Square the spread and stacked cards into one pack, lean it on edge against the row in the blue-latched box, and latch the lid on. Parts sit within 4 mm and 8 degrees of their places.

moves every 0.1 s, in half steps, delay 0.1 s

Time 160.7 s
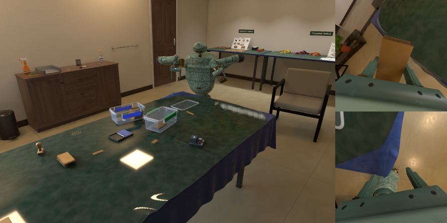C522 R520656878500600500405500530080e475614933 L640651828543572446419557512064e687600867

B504484510
B504484510
B504484509
B504485509
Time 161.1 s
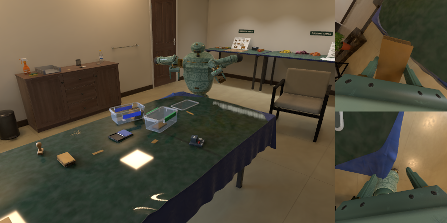C522 R516656877500600500404500527080e470614930 L638652830545572447419557510064e684600870

B504485509
B504485509
B504486509
B504486508
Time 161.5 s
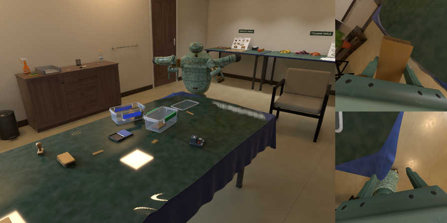C522 R512656875500600500403500525080e463614927 L635652831546572448419557507064e680600873

B503486508
B503487508
B504487508
B504487508
